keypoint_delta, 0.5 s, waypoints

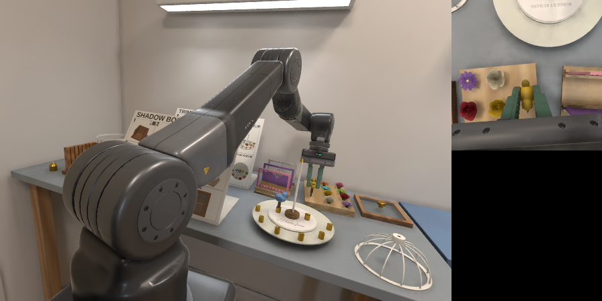R 341 293 753, -9 95 -29, -95 1 31, 20. Base. Camera 1162, 2 25 97, 100 -9 0

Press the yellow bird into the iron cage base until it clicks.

R502473466447500515494499518 B500500500
